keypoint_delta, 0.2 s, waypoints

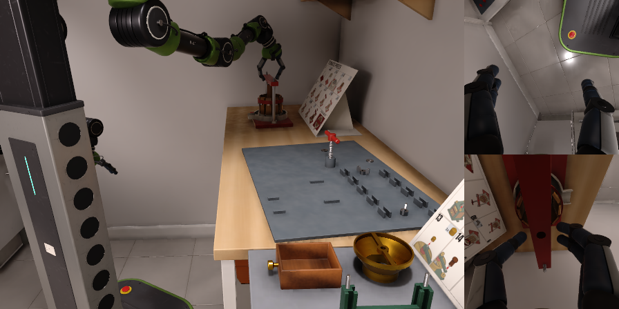R 166 245 1630, -4 98 21, -100 -2 -7, 48, tips 0 -33 145, 12 32 147, -12 32 147. L -563 593 1288, 15 95 26, -49 30 -82, 126, tips 0 75 145, 12 -74 147, -12 -74 147. Base. Camera 1339, -1 36 93, 100 4 0

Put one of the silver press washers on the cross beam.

R499482500498500499506500501t500499500i500500500m500500500 L500500499501501503500499502i500500500m500500500 B500500500
